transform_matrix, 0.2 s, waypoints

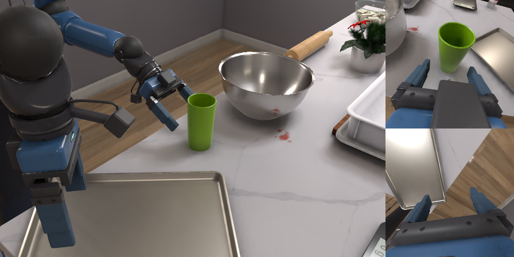R 671 -216 214, 10 0 -100, 71 -70 7, 94. L 494 231 67, 85 4 -53, 4 -100 0, 94. Camera 1018 -400 598, -51 64 -57, 77 64 4
right matrix: 0.695 0.713 0.096 0.671 0.716 -0.698 0.002 -0.216 0.068 0.067 -0.995 0.214; gripper: 0.094
left matrix: 0.529 0.039 0.848 0.494 0.017 -0.999 0.036 0.231 0.848 -0.004 -0.530 0.067; gripper: 0.094

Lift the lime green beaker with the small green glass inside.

right matrix: 0.695 0.713 0.095 0.672 0.716 -0.698 0.002 -0.216 0.068 0.067 -0.995 0.214
left matrix: 0.527 0.040 0.849 0.531 0.024 -0.999 0.031 0.233 0.849 0.004 -0.528 0.049; gripper: 0.054
